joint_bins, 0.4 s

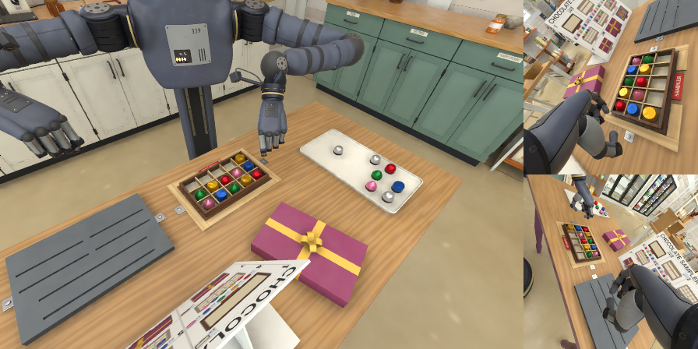R joints 80 70 -60 101 108 -78 -28, 500 -300 179, 0 0 -100, 50 87 0, 0, tips 17 35 107, 18 58 108, 7 43 74, -10 40 66, -21 39 60. L joints 77 55 -82 131 52 -73 59, 460 136 56, 0 0 -100, -94 35 0, 22, tips 17 -21 106, 17 -73 108, 6 -44 74, -10 -40 66, -21 -39 59. Torso joints 642. Base. Camera 966 -67 515, -64 26 -72, 33 94 4

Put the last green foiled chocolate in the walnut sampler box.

128 128 128 128 128 128 128 3 128 128 128 128 128 128 128 128 128 128 128 128 128 128 128 124 165 136 99 153 159 78 60 128 128 128 128 128 128 128 128 128 128 128 128 128 128 128 128 128 128 128
